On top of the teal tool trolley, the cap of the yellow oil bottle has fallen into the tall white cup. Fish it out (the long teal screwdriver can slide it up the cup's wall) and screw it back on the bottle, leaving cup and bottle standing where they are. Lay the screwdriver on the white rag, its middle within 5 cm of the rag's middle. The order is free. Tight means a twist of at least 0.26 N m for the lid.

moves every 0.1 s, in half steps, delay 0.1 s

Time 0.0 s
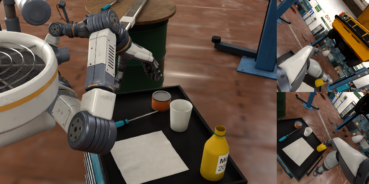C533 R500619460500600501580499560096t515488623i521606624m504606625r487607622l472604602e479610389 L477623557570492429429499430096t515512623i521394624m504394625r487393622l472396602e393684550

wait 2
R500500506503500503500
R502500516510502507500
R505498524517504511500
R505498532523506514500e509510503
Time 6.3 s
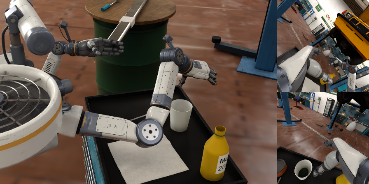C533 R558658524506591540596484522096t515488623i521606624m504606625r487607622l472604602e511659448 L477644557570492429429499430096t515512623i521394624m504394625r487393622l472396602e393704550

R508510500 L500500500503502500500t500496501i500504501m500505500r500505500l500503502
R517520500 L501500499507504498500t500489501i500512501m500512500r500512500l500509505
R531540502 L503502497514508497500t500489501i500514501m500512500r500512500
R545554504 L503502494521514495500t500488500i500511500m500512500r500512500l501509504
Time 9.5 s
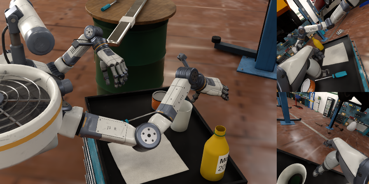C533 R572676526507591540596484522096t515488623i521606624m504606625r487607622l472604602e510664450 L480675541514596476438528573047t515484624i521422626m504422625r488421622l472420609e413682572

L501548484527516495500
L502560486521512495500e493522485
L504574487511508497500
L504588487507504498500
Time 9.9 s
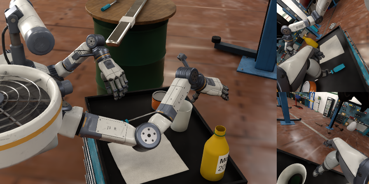C533 R572676526507591540596484522096t515488623i521606624m504606625r487607622l472604602e510664450 L481687539516598492448516584047t515484624i521422626m504422625r488421622l472420609e413684570

L503588489
L503576491
L501554493
L501534496
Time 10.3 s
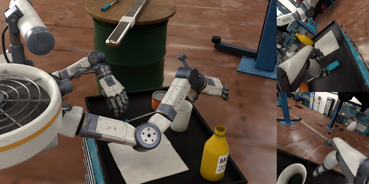C533 R572676526507591540596484522096t515488623i521606624m504606625r487607622l472604602e510664450 L481704537516598494449514585047t515484624i521422626m504422625r488421622l472420609e406691565

L501516499
hold
hold
hold
R497504500506500503500 L504508498
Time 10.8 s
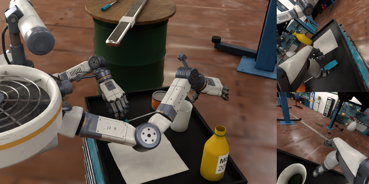C533 R572676526507591540596484522096t515488623i521606624m504606625r487607622l472604602e510664450 L481707536516598494449514585047t515484624i521422626m504422625r488421622l472420609e405693564

R491508497511498505500 L510518496
R484516493519496509500 L511528494
R479522491526496513500 L510534496
R473524491531496513500 L507534498
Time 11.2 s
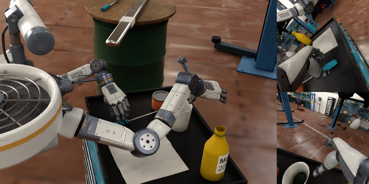C533 R570678525501587550597486522096t515488623i521606624m504606625r487607622l472604602e509667447 L483712535516598494449514585047t515484624i521422626m504422625r488421622l472420609e405694563

R471526489534494516500 L504532498
R472528492534494516500 L501524499
R472528492534494516500 L500516500
R472528492534494516500 L499512501
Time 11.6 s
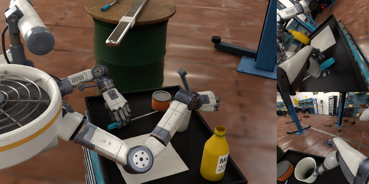C533 R563683524490571570597491522096t515488623i521606624m504606625r487607622l472604602e504676437 L484718535516598494449514585047t515484624i521422626m504422625r488421622l472420609e404696561

R472526492534496516500 L500508500
R472526492533496515500 L500504500
R474524492530494515500
R480518495523496511500
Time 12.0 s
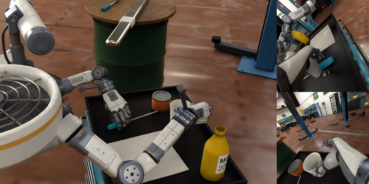C533 R557688522481550585597496524096t515488623i521606624m504606625r487607622l472604602e497684430 L484720535516598494449514585047t515484624i521422626m504422625r488421622l472420609e403696561

R489512497514498505500
R494506500507500504500
hold
hold
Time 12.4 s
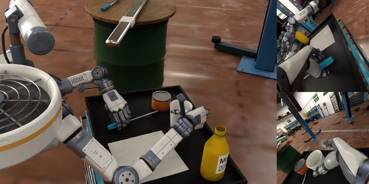C533 R555690522478540589597498525096t515488623i521606624m504606625r487607622l472604602e493687429 L484720535516598494449514585047t515484624i521422626m504422625r488421622l472420609e403696561

hold
L500502500
L500504500
hold
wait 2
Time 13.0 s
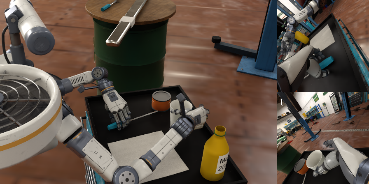C533 R555690522478541589597499525096t515488623i521606624m504606625r487607622l472604602e493687429 L484720535516598494449514585047t515484624i521422626m504422625r488421622l472420609e403696561

Lt500495500i500506500m500505500r500505500l500504500
hold
Li500506500m500505500r500505500l500504500
Lt500496500i500506500m500505500r500505500l500504500
Li500506500m500505500r500505500l500504500
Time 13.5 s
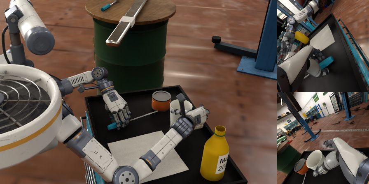C533 R555690522478541589597499525096t515488623i521606624m504606625r487607622l472604602e493687429 L484720535516598494449514585037t515480624i521429626m504427625r488427622l472424609e403696561

Lt500497500i500506500m500505500r500505500l500504500
Lt500496500i500507500m500505500r500505500l500505500
Li500507500m500505500r500505500l500505500
Lt500499500i500502499m500505500r500505500l500505500
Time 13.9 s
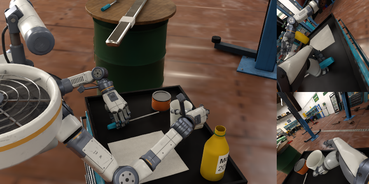C533 R555690522478541589597499525096t515488623i521606624m504606625r487607622l472604602e493687429 L484720535516598494449514585026t515476624i521436626m504434625r488434622l472430609e403696561

L500502500t500501500i500501499m500505500r500505500l500506500
Lm500505500r500505500l500506500
Lt501484496i500510497m500503498r500506500l500507500
Lt503468490i499518495m500506497
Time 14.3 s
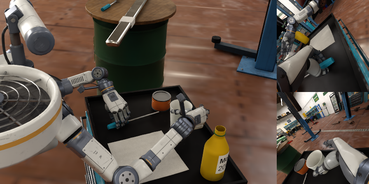C533 R555690522478541589597499525096t515488623i521606624m504606625r487607622l472604602e493687429 L484720535517598494449514585025t515478625i521437625m504438626r488440622l472438609e403696561

Lt504458482i499522491m500509495r501506498
Lt504461483i498523490r501508497
Li498526489m501511495l500502500
Lt502464484
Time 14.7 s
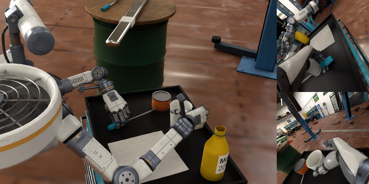C533 R555690522478541589597499525096t515488623i521606624m504606625r487607622l472604602e493687429 L484720535516598494449514585019t517471623i517437626m503439625r488442622l472441609e403696561

L500502500i504529488
L500504500
hold
Lt499464484i500528488m500510496
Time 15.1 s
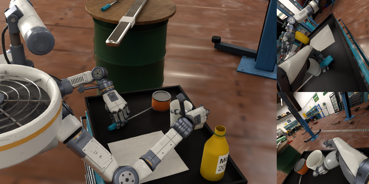C533 R555690522478541589597499525096t515488623i521606624m504606625r487607622l472604602e493687429 L484720535517598494449514585019t518472624i520437626m504439624r488443622l472443609e403696561

hold
hold
L500506500
hold
hold
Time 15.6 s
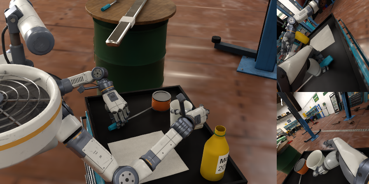C533 R555689522478541589597498525096t515488623i521606624m504606625r487607622l472604602e493687429 L484720535517598494449514585019t518472624i518437626m504439625r488443622l472443609e403696561

R499506504 L500500500t498464484
R497510511 L500494500
R495516523 L500482500
R492520528 L500468500
R492522531 L499450499500502500500
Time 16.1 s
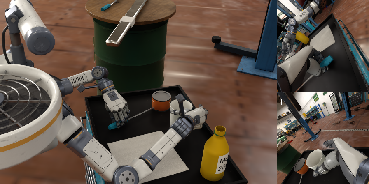C533 R554692525478541589597499525096t515488623i521606624m504606625r487607622l472604602e493688430 L484718535516598494449514585019t517472624i518437626m504439625r488443622l472443609e404696561

R491524533 L496430496
R492524531 L493412496
R492522531 L493404496t498464484i501529487m501510496e534474516
R492522531 L497406494496496502500
